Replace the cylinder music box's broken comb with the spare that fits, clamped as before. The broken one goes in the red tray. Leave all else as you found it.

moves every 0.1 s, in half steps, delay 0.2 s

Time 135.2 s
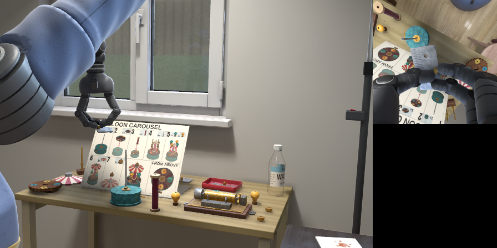C508 R432556596506600501401506491000t500489659i515513662m485504657e488431513

R596496461499476497500e560496444
R596496461499478497500e558498443
R598496462498478499500e555498440
R597496464500478500500e568518442
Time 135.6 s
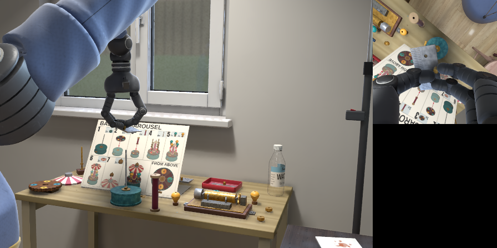C508 R454555587506600502404506473000t500489659i515513662m485504657e502429499

R598496462501478498500e578534442
R599498461499478497500e566526441
R596498461498478499500
R595496463498478499500e564534442
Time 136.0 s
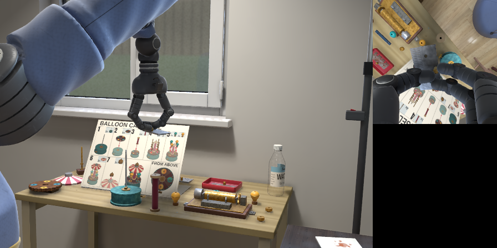C508 R477555579505600503410506457000t500489659i515513662m485504657e517432485

R598500462499476497500e564540442
R595510463499476497500e548528443
R591524465499478497500e541528450
R581542470501478498500
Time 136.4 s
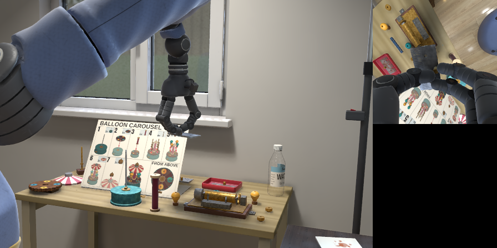C508 R499556570504600503420505441000t500489659i515513662m485504657e531438470

R562566476501478498500e552568477
R539586485499478497500t500507496m500499500e547576498
R519596493498478499500e532564514
R501590498501480498500
